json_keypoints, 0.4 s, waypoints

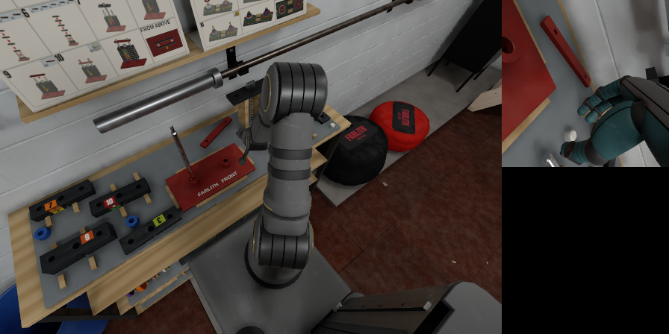R 453 -196 104, 8 -38 -92, 100 6 6, 36, tips 12 15 105, 18 63 105, 3 64 105. Base. Head -36 57. Camera -3 119 787, 44 -32 -84, -58 -81 0
{"arm": {"points": [443.1, -150.4, 214.5, 424.7, -197.2, 102.0, 480.5, -194.0, 105.5], "thumb": [12.2, 14.9, 104.6], "index": [17.6, 63.4, 105.4], "middle": [3.2, 63.6, 105.2]}, "base": [0.0, 0.0, 0.000], "head": [-0.621, 0.998]}

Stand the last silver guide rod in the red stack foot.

{"arm": {"points": [442.3, -355.9, 205.0, 414.8, -355.1, 84.9, 470.7, -355.9, 85.1], "thumb": [12.2, 15.9, 104.6], "index": [17.6, 62.9, 105.4], "middle": [3.2, 62.6, 105.2]}, "base": [0.0, 0.1, 0.000]}
